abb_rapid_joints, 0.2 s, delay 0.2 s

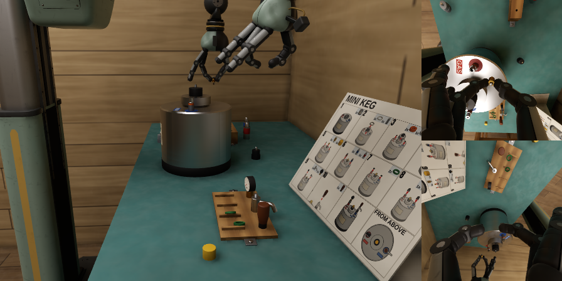R joints 112 51 -120 94 -71 30 -71, 526 -289 341, -13 28 -95, -91 -41 1, 23, tips 0 -21 129, 23 102 129, 0 19 131, -23 103 129. L joints 104 28 -112 115 -71 6 -8, 448 108 284, -2 0 -100, 100 -8 -2, 6, tips 0 12 145, 23 -81 144, 0 -12 146, -23 -78 145. Torso joints 825. Base. Camera 355 -1030 388, 7 96 -28, 100 -7 0
T_ROB_R: MoveAbsJ [112.0,51.0,-119.9,93.5,-71.1,30.2,-71.4], vmax, fine, tool0;
T_ROB_R: g_MoveTo 22.7;
T_ROB_R: Set_thumb [0.0,-21.1,129.3];
T_ROB_R: Set_index [23.0,102.3,129.5];
T_ROB_R: Set_middle [0.0,19.3,131.1];
T_ROB_R: Set_ring [-23.0,102.7,129.2];
T_ROB_L: MoveAbsJ [103.9,27.6,-112.2,115.1,-70.5,5.8,-8.4], vmax, fine, tool0;
T_ROB_L: g_MoveTo 6.0;
T_ROB_L: Set_thumb [0.0,12.0,144.9];
T_ROB_L: Set_index [23.0,-81.3,144.0];
T_ROB_L: Set_middle [0.0,-11.7,146.3];
T_ROB_L: Set_ring [-23.0,-78.2,145.3];
Set_torso [825.5];
Set_base [0.0,0.0,0.0];

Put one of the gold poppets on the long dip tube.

T_ROB_R: MoveAbsJ [111.8,51.0,-119.9,93.5,-70.9,30.1,-71.4], vmax, fine, tool0;
T_ROB_R: Set_thumb [0.0,-21.3,129.4];
T_ROB_R: Set_index [23.0,102.6,129.6];
T_ROB_R: Set_middle [0.0,19.7,131.0];
T_ROB_R: Set_ring [-23.0,102.1,130.1];
T_ROB_L: MoveAbsJ [106.6,14.6,-108.3,115.7,-69.7,10.8,8.2], vmax, fine, tool0;
T_ROB_L: g_MoveTo 0.0;
T_ROB_L: Set_thumb [0.0,1.6,140.8];
T_ROB_L: Set_index [23.0,-81.0,144.2];
T_ROB_L: Set_middle [0.0,3.9,139.1];
T_ROB_L: Set_ring [-23.0,-78.6,145.2];
Set_torso [827.4];
Set_base [-0.1,-0.1,0.0];
